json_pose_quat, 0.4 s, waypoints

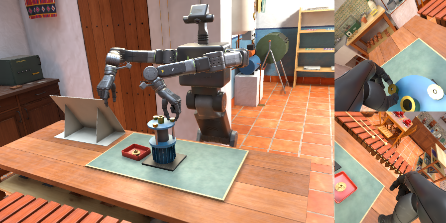R 533 -309 1115, 0 0 -100, 99 15 0, 40, tips 15 9 125, 15 84 126, 6 43 74, -10 40 66, -22 39 59. L 537 47 1070, 1 0 -100, 1 -100 0, 9, tips 16 -29 124, 15 -64 125, 6 -43 73, -10 -40 65, -21 -39 59. Base. Camera 1573 611 1519, -82 -47 -33, -47 88 -7
{"right": {"position": [0.533, -0.309, 1.115], "rotation": [0.001, -0.651, -0.759, -0.001], "gripper": 0.040, "thumb": [0.015, 0.009, 0.125], "index": [0.015, 0.084, 0.126], "middle": [0.006, 0.043, 0.074], "ring": [-0.010, 0.040, 0.066], "little": [-0.022, 0.039, 0.059]}, "left": {"position": [0.537, 0.047, 1.070], "rotation": [0.002, 1.000, 0.003, 0.003], "gripper": 0.009, "thumb": [0.016, -0.029, 0.124], "index": [0.015, -0.064, 0.125], "middle": [0.006, -0.043, 0.073], "ring": [-0.010, -0.040, 0.065], "little": [-0.021, -0.039, 0.059]}, "base": [0.000, 0.000, 0.000]}

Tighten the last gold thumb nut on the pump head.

{"right": {"position": [0.533, -0.310, 1.115], "gripper": 0.039, "thumb": [0.015, 0.009, 0.124], "index": [0.015, 0.085, 0.126], "ring": [-0.010, 0.040, 0.065], "little": [-0.021, 0.040, 0.059]}, "left": {"rotation": [0.000, 0.999, -0.048, 0.002], "gripper": 0.000, "thumb": [0.016, -0.039, 0.121], "index": [0.016, -0.056, 0.122], "middle": [0.006, -0.043, 0.069], "ring": [-0.010, -0.040, 0.061], "little": [-0.021, -0.040, 0.055]}}
